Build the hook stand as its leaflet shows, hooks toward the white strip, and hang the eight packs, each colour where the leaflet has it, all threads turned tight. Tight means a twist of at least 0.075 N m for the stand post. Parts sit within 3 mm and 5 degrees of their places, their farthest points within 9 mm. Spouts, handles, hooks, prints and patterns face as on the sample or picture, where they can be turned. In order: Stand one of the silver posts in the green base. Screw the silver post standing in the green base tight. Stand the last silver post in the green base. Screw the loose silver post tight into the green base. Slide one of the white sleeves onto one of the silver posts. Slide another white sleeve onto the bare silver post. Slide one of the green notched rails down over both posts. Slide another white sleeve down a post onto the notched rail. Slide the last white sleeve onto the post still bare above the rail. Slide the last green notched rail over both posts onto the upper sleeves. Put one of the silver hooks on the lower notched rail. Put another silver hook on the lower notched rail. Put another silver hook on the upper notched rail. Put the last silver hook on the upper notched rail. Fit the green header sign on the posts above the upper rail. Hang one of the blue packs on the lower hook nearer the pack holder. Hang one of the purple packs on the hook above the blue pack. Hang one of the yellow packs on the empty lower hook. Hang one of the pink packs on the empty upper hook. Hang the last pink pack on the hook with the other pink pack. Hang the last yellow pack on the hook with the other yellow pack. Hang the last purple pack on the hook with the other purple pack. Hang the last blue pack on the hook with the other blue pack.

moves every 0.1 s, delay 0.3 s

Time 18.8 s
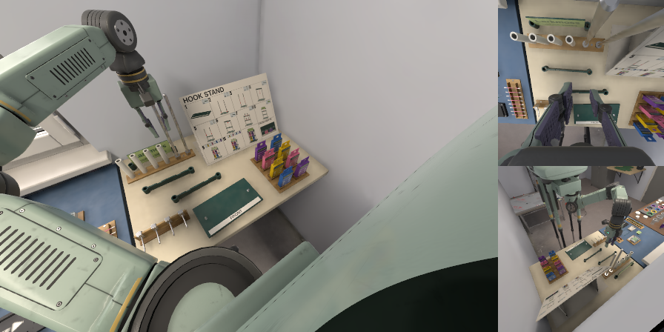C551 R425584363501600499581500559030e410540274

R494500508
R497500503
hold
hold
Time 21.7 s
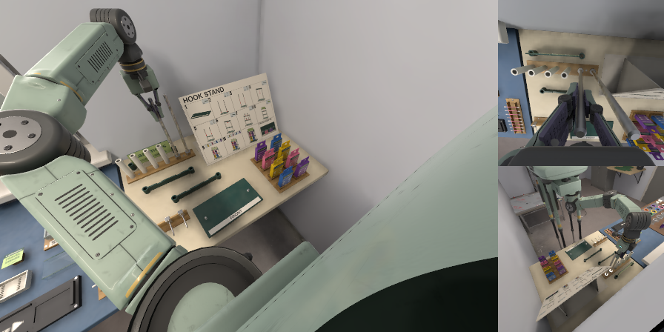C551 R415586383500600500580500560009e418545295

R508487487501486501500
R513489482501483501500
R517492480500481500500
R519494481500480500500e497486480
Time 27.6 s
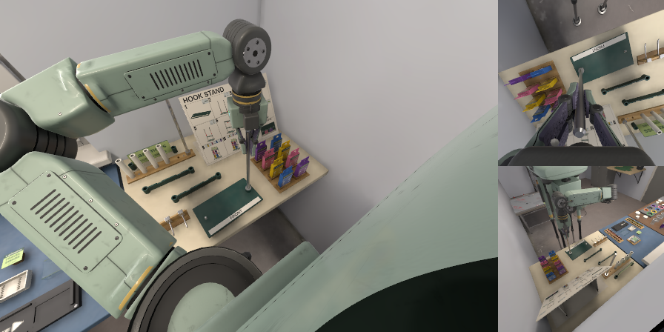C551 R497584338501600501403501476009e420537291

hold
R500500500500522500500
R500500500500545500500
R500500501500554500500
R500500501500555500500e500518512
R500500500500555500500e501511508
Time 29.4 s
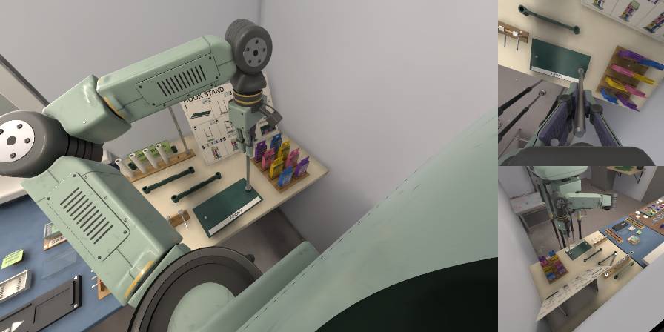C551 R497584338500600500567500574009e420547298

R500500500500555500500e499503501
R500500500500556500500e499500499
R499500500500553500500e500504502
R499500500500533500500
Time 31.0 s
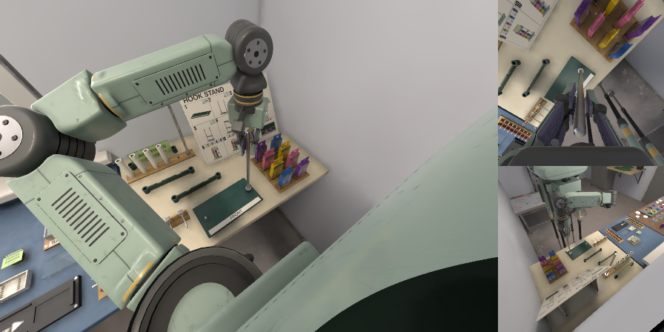C551 R497585337500600500598500481018e420542295

R500499500500448500500e500500500
R500499500500447500500e499504503
R500500501500447500500e499501500
R499501501500446500500e499501500
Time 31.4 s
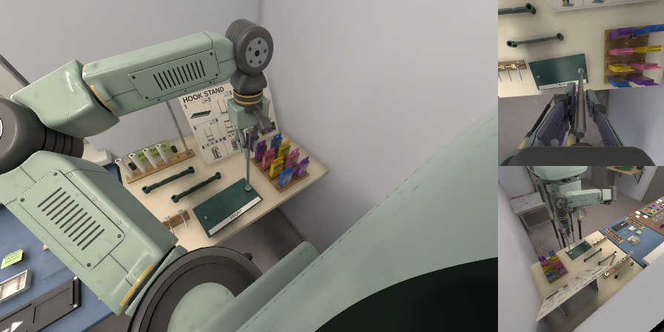C551 R497584338500600500584500555018e420538292

R499500500500447500500e500499498
R500500499500446500500e500499499
R500500500500447500500e500500500
R500500500500447500500e499498498
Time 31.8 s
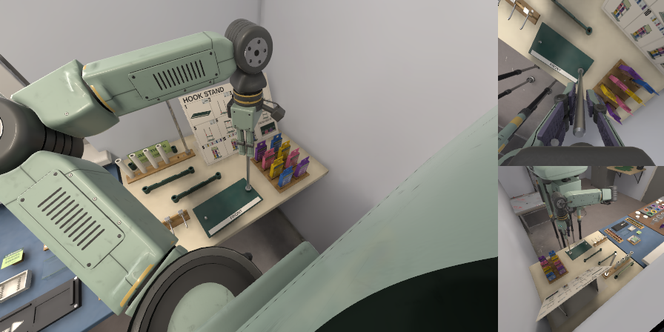C551 R497585338500600500521500598018e420539293

R499500500500447500500e500500499
R499500499500446500500e499504501
R500500500500447500500e499501500
R500500500500448500500e500500501
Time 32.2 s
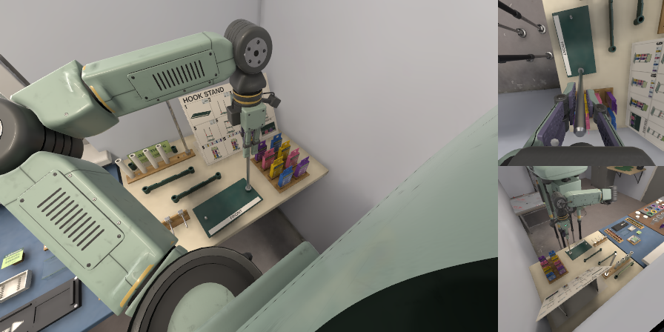C551 R497585338500600500447500585018e420538292

R500500500500446500500e500498499
R500500499500446500500e500499499
R500500499500447500500e500499499
R500500500500446500500e500501500
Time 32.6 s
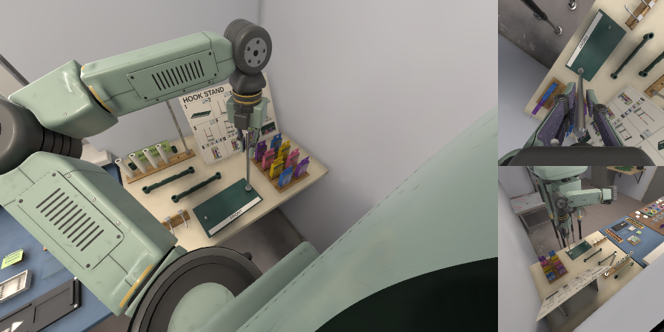C551 R497584338500600500403500523018e420539293

R500500500500447500500e500502501
R500500500500447500500e500502502
R501500500500447500500e501496499
R501500500500447500500e501495498
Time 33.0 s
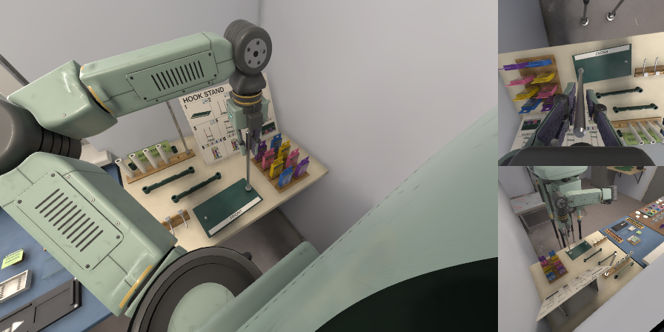C551 R497584337500600500415500447018e420538292

R500500500500451500500e501495497
R500500500500468500500
hold
hold
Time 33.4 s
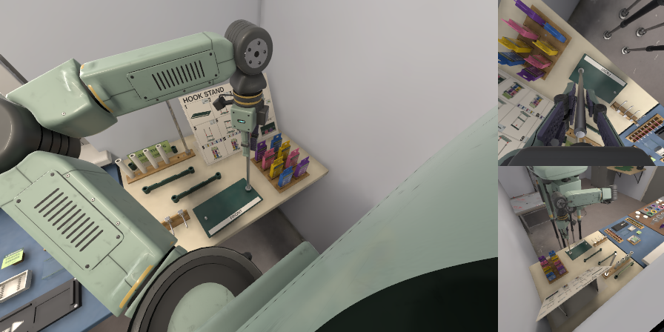C551 R497585337500600500476500403018e420537292

R500500500500500500482
hold
hold
hold
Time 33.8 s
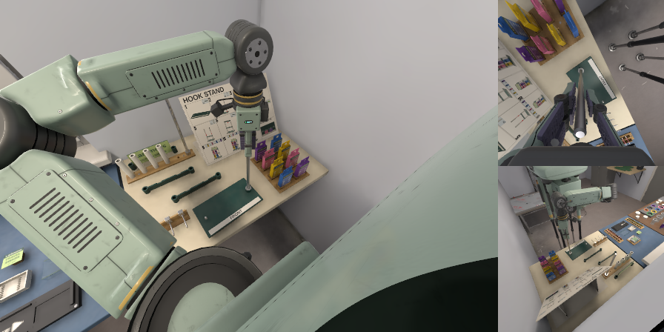C551 R497585337500600500504500400018e420536291

hold
hold
hold
hold
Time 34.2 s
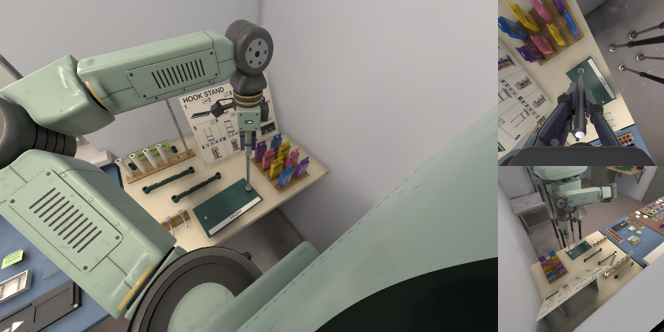C551 R497585337500600500504500400010e420536291

hold
hold
R500500500500522500500
R500500500500543500500e496525514
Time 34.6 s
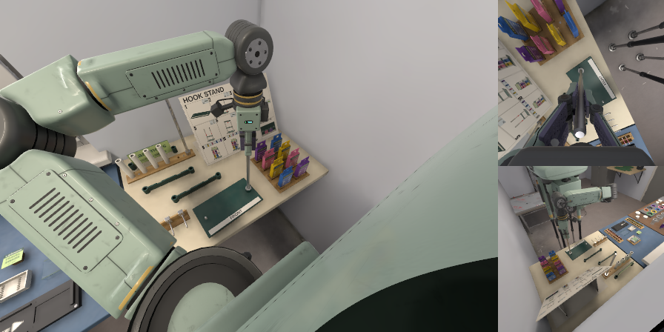C551 R497585337500600500504500400009e420536291

R500500500500552500500
R500500500499553500500
R500500500499554500500e499512507
R500500500500553500500e500500500
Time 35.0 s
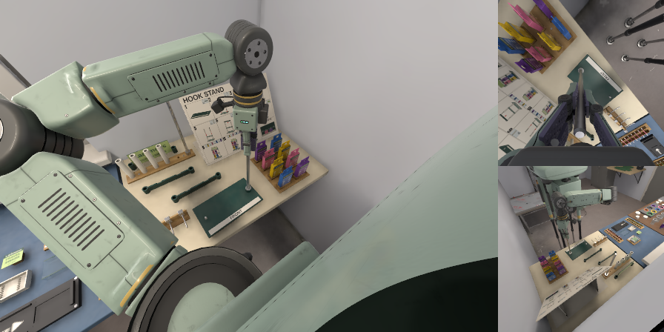C551 R497585337500600500473500404009e420540294

R500500500500553500500e499501500
R500500501500553500500e500499499
R500500501500554500500e500500500
R500500500500553500500e500500500
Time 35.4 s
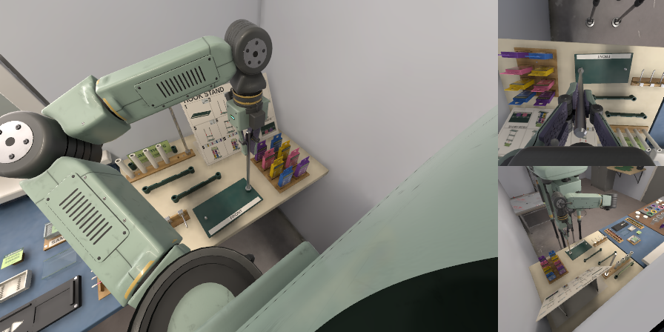C551 R497585337500600500414500450009e419546297

R500500500500554500500e500498499
R500500500500553500500e500502501
R500500500500553500500e501499500
R500500500500553500500e502499501
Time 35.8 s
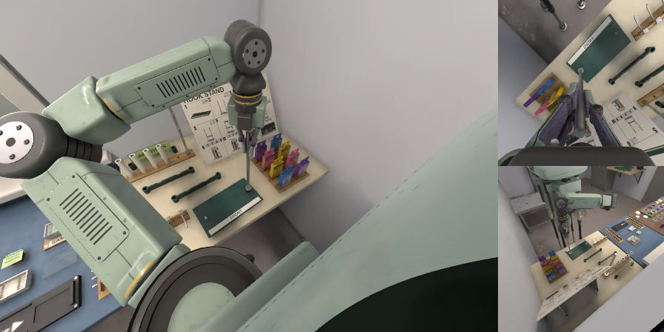C551 R497585338500600500403500525009e419547297

R500500500500554500500e501499500
R500500500500554500500e501498500
R500500500500553500500e501501502
R500500500500553500500e501502502
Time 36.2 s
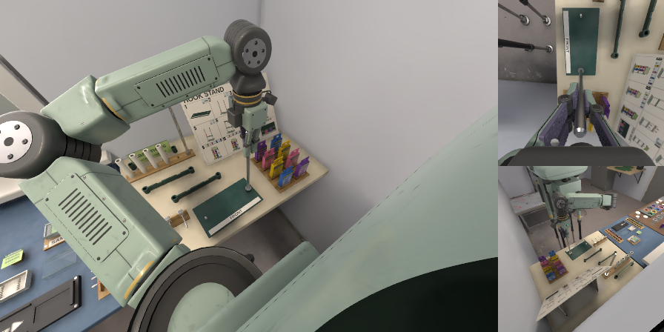C551 R497585338500600500448500585009e419546297

R500500500500553500500e501504503
R500500500500554500500e501499500
R500500500500554500500e501499500
R500500500500553500500e500500500
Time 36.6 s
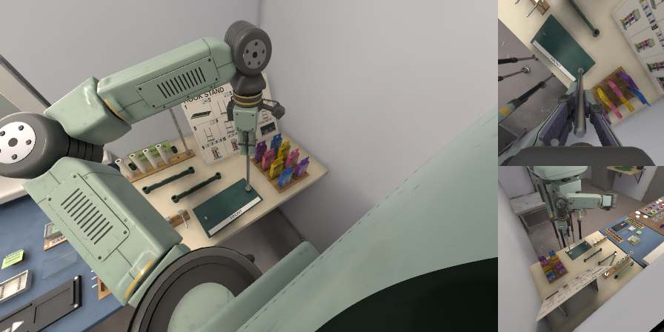C551 R497585338500600500523500597009e419547298

R500500500500552500500e500498499
R500500500500553500500e500500500
R500500500501553500500e500498499
R500500500500553500500e500499500
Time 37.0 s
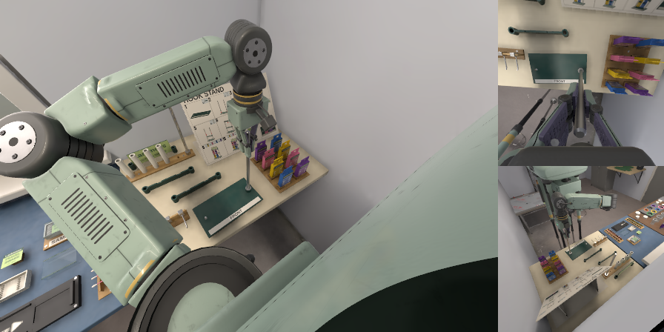C551 R497585338500600500585500553009e419547298

R500500500500553500500e500500500
R500500500500549500500
R500500500500531500500
R500500500500512500500
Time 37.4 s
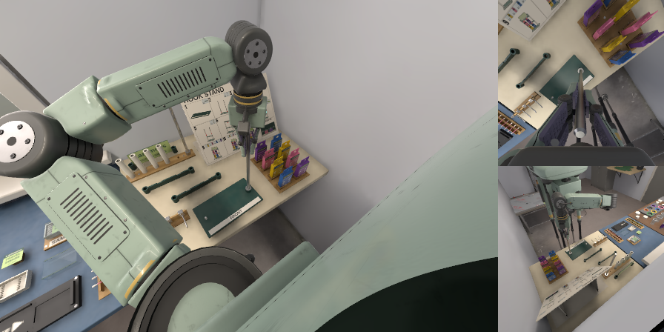C551 R497585338500600500598500478009e419547298

hold
hold
R500500500500500500510
R500500500500500500509
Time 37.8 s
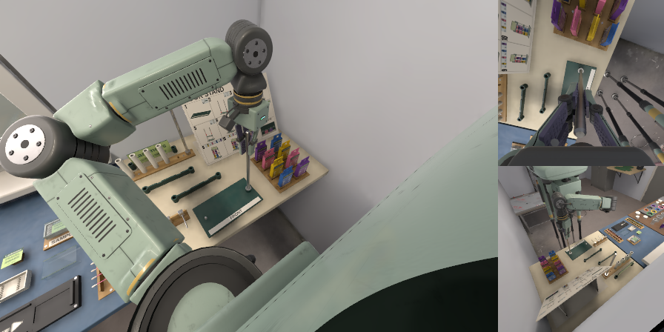C551 R497585337500600500577500436009e420550299

hold
hold
R500500500500496500500
R500500500500478500500e499486492
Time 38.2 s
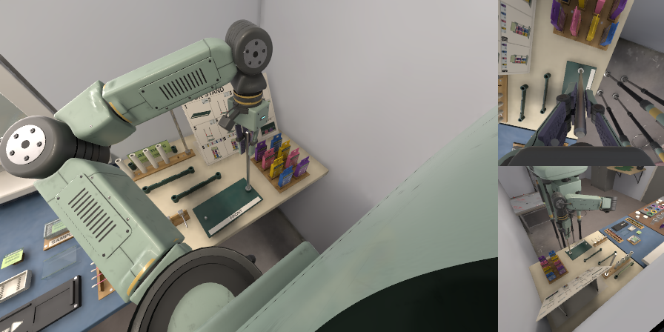C551 R497585337500600500576500436017e420550300

R500500500500459500500
R500499500500449500500
R500500500500447500500
R500500501501447500500e501486491
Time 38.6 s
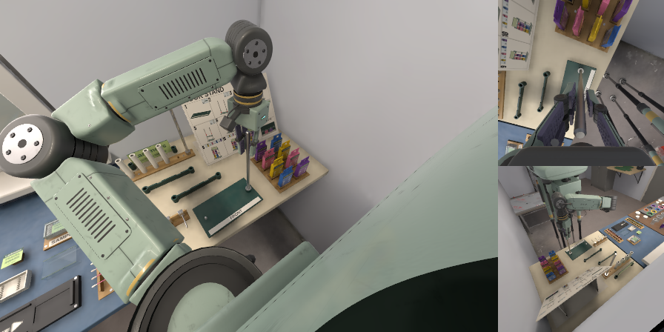C551 R497585337500600500584500446018e419548298

R500500501500447500500e500498498
R500500501500448499500e500500499
R500500500500447500500e499502500
R500499499500447500500e500499499
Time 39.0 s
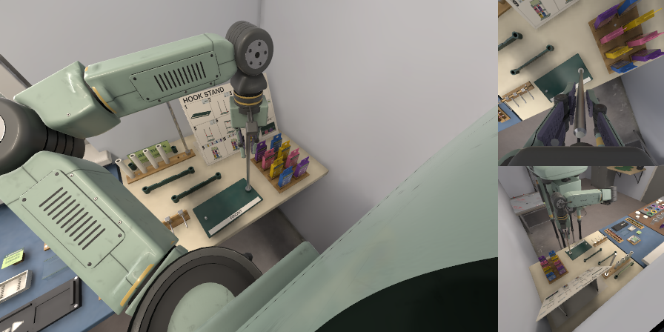C551 R497585338500600500598500520018e420539293

R500500500500447500500e500499499
R499500501500447500500e500500500
R499500500500447500500e500498499
R500500500500447500500e500500500
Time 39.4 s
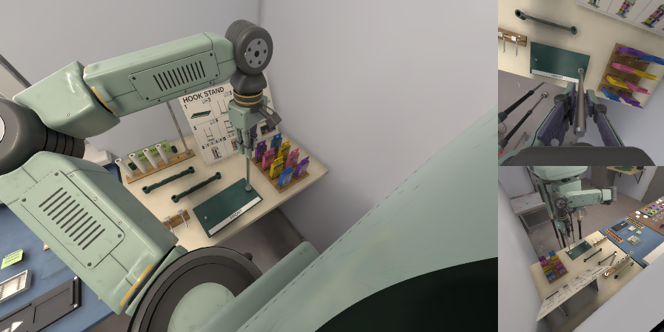C551 R497585338500600500557500582018e420538293

R500500500500447500500e499504502
R500500500500447500500e500501500
R499500500500447500500e500500500
R499500499500446500500e500498498
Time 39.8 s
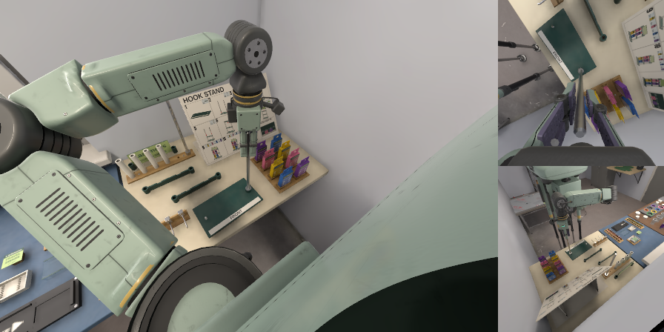C551 R497585338500600500482500598018e420538293

R500500500500448500500e500499499
R500500500500447500500e500500500
R500500500500446500500e500497498
R500500499500447500500e500500500
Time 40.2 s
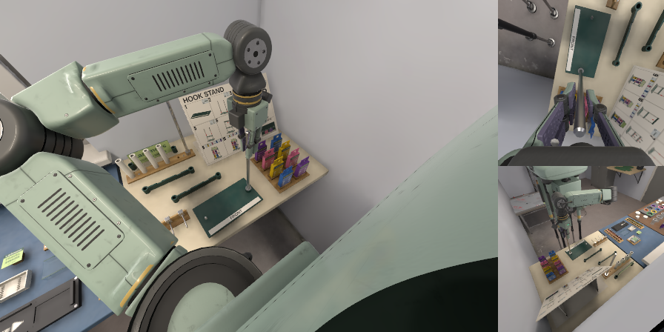C551 R497585338500600500419500558018e420538293

R500500499500446500500e499504502
R501500500500446500500e500501501
R500500500500447500500e500500500
R500500500500447500500e500498499
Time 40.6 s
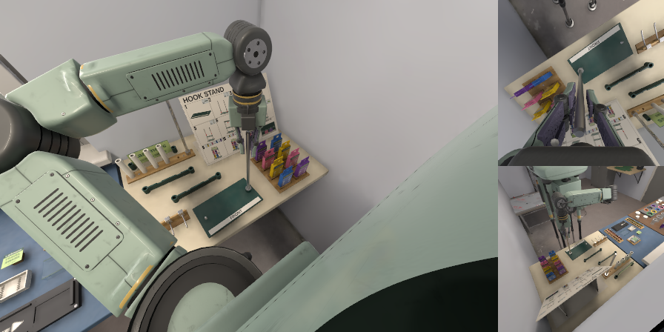C551 R497585338500600500401500485018e420538292

R500500500500447500500e500498499
R500500500500447500500e502494497
R501500500500452500500e501497498
R500500500500468500500
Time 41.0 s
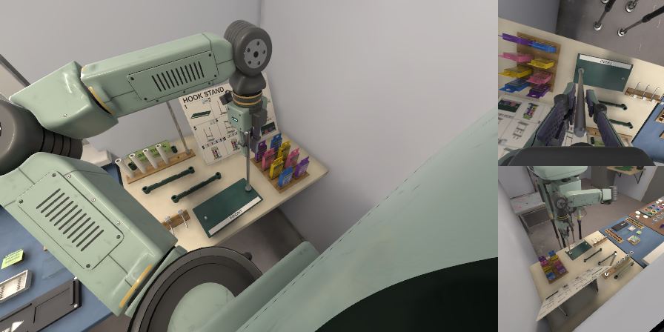C551 R497585337500600500441500419018e420538292

hold
R500500500500498500500
R500500500500500500482
hold
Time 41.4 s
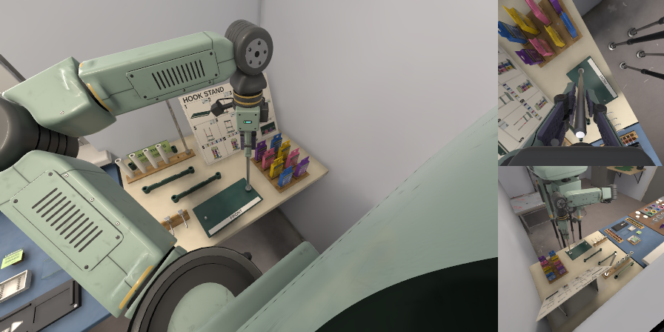C551 R497585337500600500502500400018e420536291

hold
hold
hold
hold
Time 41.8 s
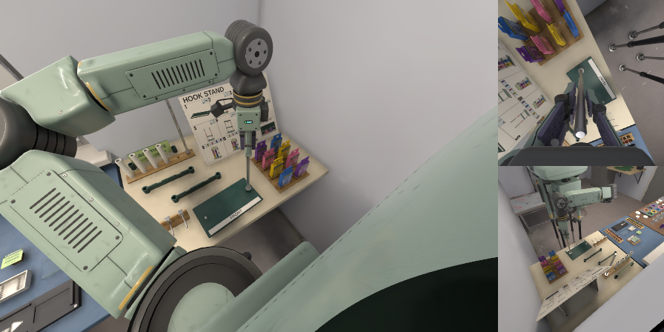C551 R497585337500600500504500400015e420536291

hold
hold
R500499500
Re499503502
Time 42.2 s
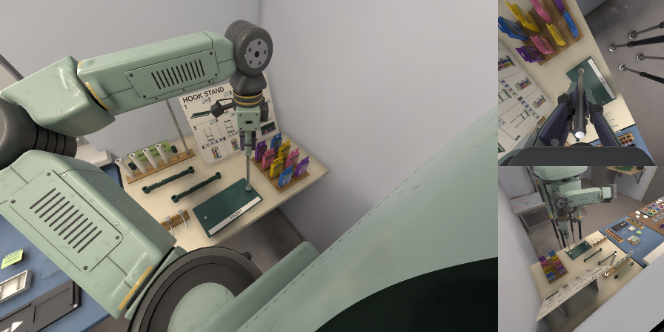C551 R497585337500600500503500400010e420536291

hold
hold
hold
R500499500500521500500
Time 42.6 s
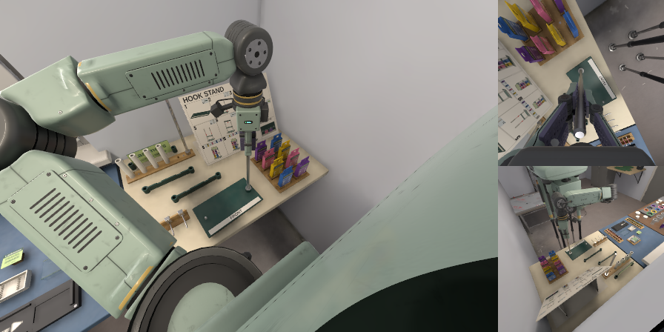C551 R497585337500600500503500400009e420537291

R500499500500543500500
R500500500500552500500e498528517
R500500500499553500500e499518511
R500500500499553500500e500510506
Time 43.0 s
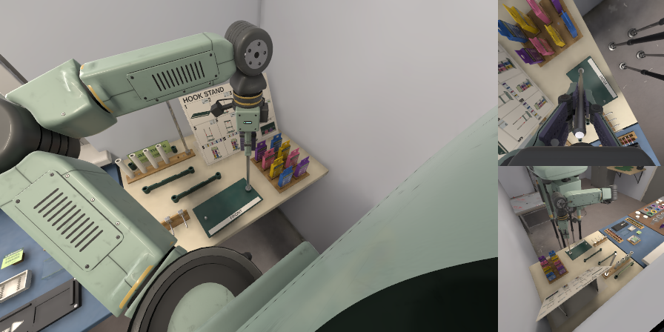C551 R497585337500600500492500400009e420539293

R500499500500553500500e500500500
R500499500500554500500e500505503
R500499500500554500500e500501501
R500500500500553500500e500502501
